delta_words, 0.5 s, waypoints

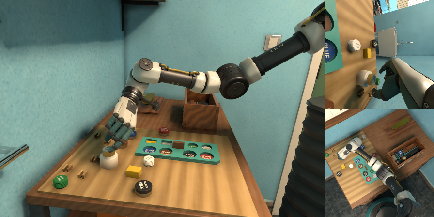R -140 312 583, -60 76 -26, 39 0 -92, 33, tips 15 14 124, 15 80 125, 6 44 74, -10 40 66, -21 39 60. Base. Camera 395, 2 32 95, 100 -5 0

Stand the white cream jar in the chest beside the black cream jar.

R right 2 down 22 away 1 tipaway 0 open 1t500500500i500500500m500500500r500500499l500500500 B500500500
